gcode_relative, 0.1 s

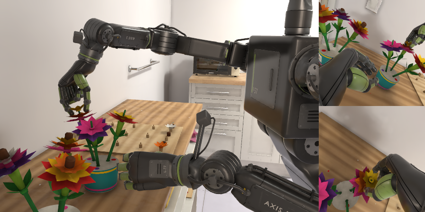R 606 -42 211, -23 23 -95, 94 -22 -28, 16, tips 15 25 125, 15 70 126, 6 43 73, -10 41 64, -22 39 58. L 448 142 130, 30 -87 -40, -95 -25 -16, 11, tips 15 -34 124, 21 -60 125, 4 -60 125, -12 -60 122, -28 -62 109. Base. Camera 442 786 419, -7 -97 -23, -100 7 1

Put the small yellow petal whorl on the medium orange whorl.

T1 G91 G1 X0.0 Y0.0 Z0.0 A0.0 B0.0 C0.0 S33.2
T1 M100 (thumb) 0.1 -5.2 0.0
T1 M100 (index) 0.1 4.7 0.0
T2 G91 G1 X0.0 Y0.0 Z0.0 A0.0 B0.0 C0.0 S10.9
